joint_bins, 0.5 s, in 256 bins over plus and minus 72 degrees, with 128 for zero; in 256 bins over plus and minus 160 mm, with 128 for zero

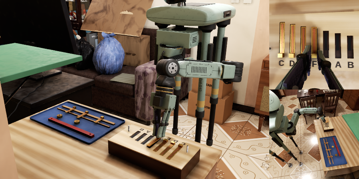R joints -82 95 77 110 -85 -84 -28, 724 223 94, 35 8 -93, 0 -100 -8, 13. Torso joints 616. Base. Camera 1513 684 612, -76 -55 -35, -59 81 0

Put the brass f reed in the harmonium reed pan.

128 126 128 125 124 127 130 0 128 128 128 128
